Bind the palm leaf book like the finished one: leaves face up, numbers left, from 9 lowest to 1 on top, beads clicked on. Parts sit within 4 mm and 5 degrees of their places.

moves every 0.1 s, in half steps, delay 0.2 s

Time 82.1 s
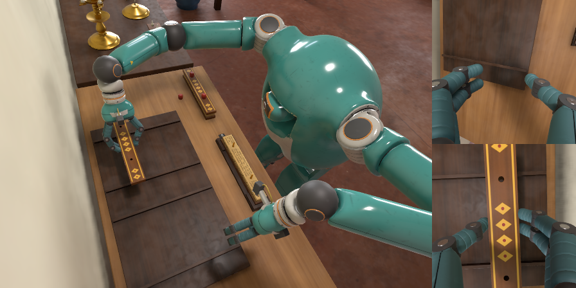C553 R455679378513593466409497458037t500472645i512526646m488526646e478634467 L534660306458591505581535547058t500538645i512463646m488463646e630599283

R596500527
R597500525501500498500
R596500520
R596500513
R598500505
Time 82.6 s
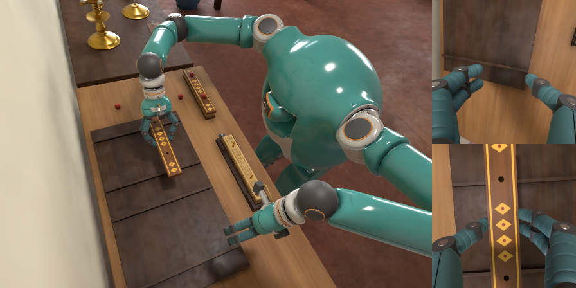C553 R479678385514593465409498459037t500472645i512526646m488526646e479636478 L534660306458591505581535547058t500538645i512463646m488463646e630599283

R598500498500502500500
R597500486
R595500477
R591500468
R588500460
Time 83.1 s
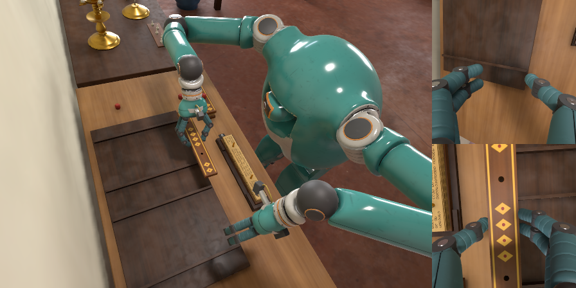C553 R506678385513593465409497460037t500472645i512526646m488526646e479637477 L534660306458591505581535547058t500538645i512463646m488463646e630599283

R584500453499500497500
R577500450499500497500
R562500458
R542500470
R522500484
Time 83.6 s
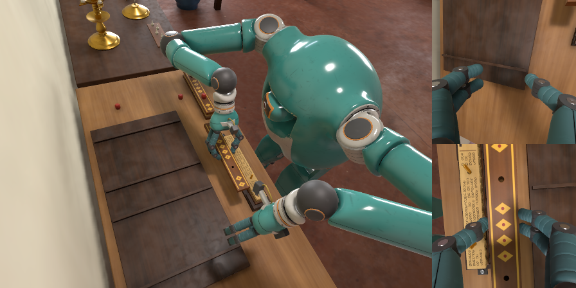C553 R529678374514593465409498460037t500472645i512526646m488526646e479640454 L534660306458591505581535547058t500538645i512463646m488463646e630599283

hold
hold
hold
R500498500
R507500504
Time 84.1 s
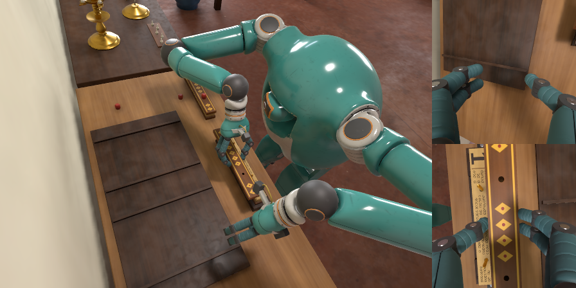C553 R535678370514593465409498460037t500472645i512526646m488526646e480640446 L534660306458591505581535547058t500538645i512463646m488463646e630599283

R526502511
R537504516
R538504517498500499500
R529504513
R515508505
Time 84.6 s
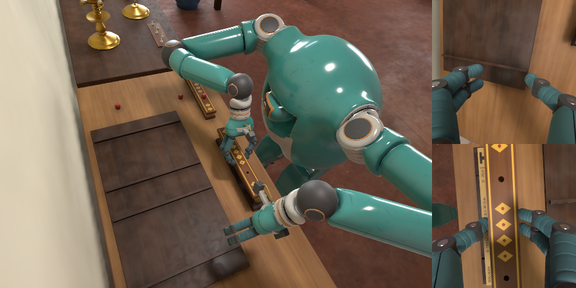C553 R541679372514593465409498459037t500472645i512526646m488526646e481642444 L534660306458591505581535547058t500538645i512463646m488463646e630599283

R504512500
R500514500
R498516499
R498520499
R500522500
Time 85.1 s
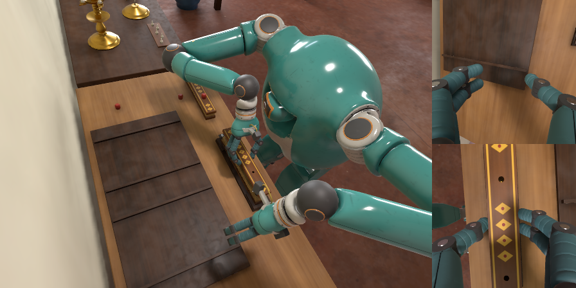C553 R544681374514592464409498460037t500472645i512526646m488526646e482644444 L534660306458591505581535547058t500538645i512463646m488463646e630599283

R500522500
R500516500
R500508500
hold
hold
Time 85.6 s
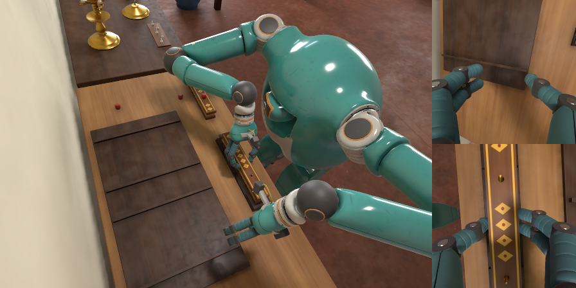C553 R544687374514592464409498459037t500472645i512526646m488526646e482647445 L534660306458591505581535547058t500538645i512463646m488463646e630599283

R500498500t500512496i500490498m500491498
Rt500505499i500496499m500496499
R500496500t500499500i500501500m500501500
Rt500498500i500502500m500502500
Rt500497500i500503500m500503500
R500494500t500496500i500504500m500504500
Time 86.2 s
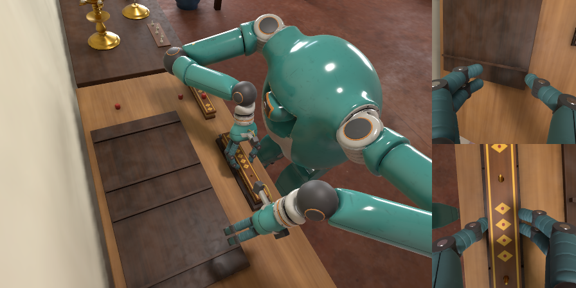C553 R544687374514592464409498459039t500471645i512527647m488527646e482647445 L534660306458591505581535547058t500538645i512463646m488463646e630599283

R499474502t500495500i500505500m500505500
R495458506502502501500t500497500
R469462520504512500500t500498500i500503500m500503500
R440474534507524499500
R420488542509530500500
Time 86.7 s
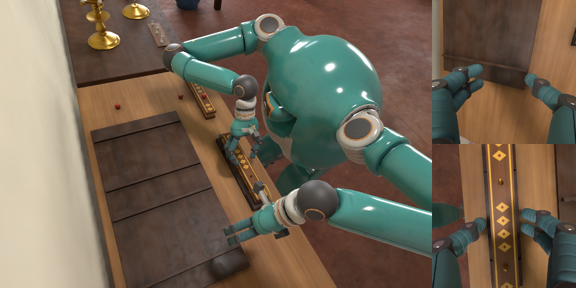C553 R543680375513593465408498461049t500466645i512532647m488532646e482644444 L535660306458591505581535547058t500538645i512463646m488463646e630599283

R412496545511530501500
R413500548509528500500
R416500554509526500500
R420500560509524500500
R426500566508524502500e509472588
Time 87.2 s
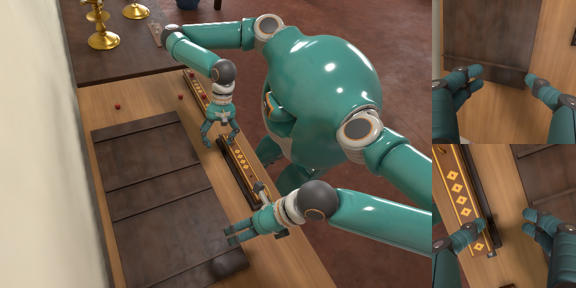C553 R520678387505595470401501487051t500465645i512533647m488533646e478638464 L534660306458591505581535547058t500538645i512463646m488463646e630599283

R432500571508524502500
R439500575509522500500
R445500582509524500500
R451500587508526502500
R459500589508526502500
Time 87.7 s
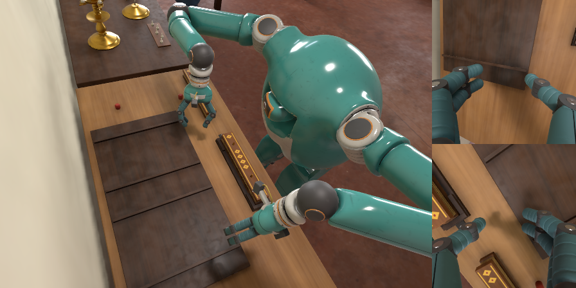C553 R501678406499597477400501509051t500465645i512533647m488533646e481631489 L534660306458591505581535547058t500538645i512463646m488463646e630599283

R467500591509528500500
R472500591512530499500
R477500585511532501500
R481502578511532501500
R484504575512532499500
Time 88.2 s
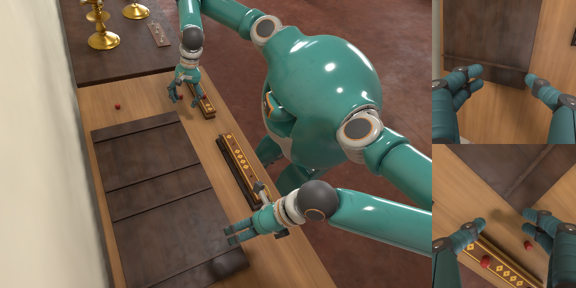C553 R491678432493599487407498536051t500465645i512533647m488533646e494621512 L534660306458591505581535547058t500538645i512463646m488463646e630599283

R487518574512530499500
R488530572509526500500
R490534555506518501500
R492530538504510502500
R495520518502504501500
